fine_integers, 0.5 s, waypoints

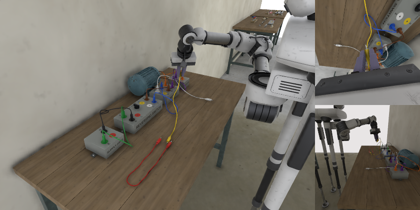R 636 -154 238, 22 -28 -93, 79 61 0, 12. Base. Camera 229 742 646, 44 -73 -52, -86 -52 0
63644,-15447,23766,12372,25119,-2272,1195,0,0,0

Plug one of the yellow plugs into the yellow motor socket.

73739,-21413,19428,8188,24426,-2438,17,-1,0,0
